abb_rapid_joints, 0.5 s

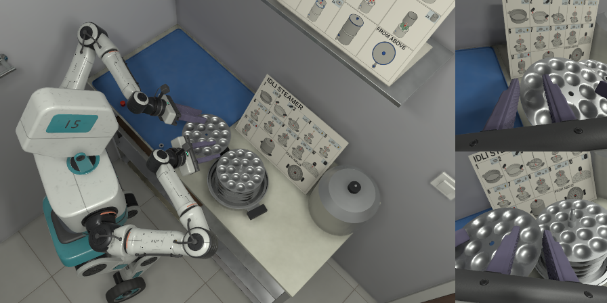R joints 113 36 -91 132 -125 87 114, 496 -81 1071, 84 10 -54, -9 -94 -33, 39. L joints 128 39 -107 130 -122 66 111, 512 70 1071, 81 -22 -55, -5 -95 32, 39. Torso joints 290. Base. Camera 153 -692 2394, 26 39 -88, 89 -45 6
T_ROB_R: MoveAbsJ [113.1,36.2,-90.5,132.3,-124.7,87.1,114.1], vmax, fine, tool0;
T_ROB_R: g_MoveTo 38.9;
T_ROB_L: MoveAbsJ [127.5,38.7,-107.1,129.9,-121.6,65.6,110.7], vmax, fine, tool0;
T_ROB_L: g_MoveTo 39.2;
Set_torso [290.2];
Set_base [0.0,0.0,0.0];

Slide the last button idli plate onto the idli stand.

T_ROB_R: MoveAbsJ [116.4,37.2,-87.4,137.4,-119.2,93.7,119.6], vmax, fine, tool0;
T_ROB_R: g_MoveTo 37.5;
T_ROB_L: MoveAbsJ [129.0,36.9,-104.5,130.8,-119.0,61.6,109.6], vmax, fine, tool0;
T_ROB_L: g_MoveTo 37.8;
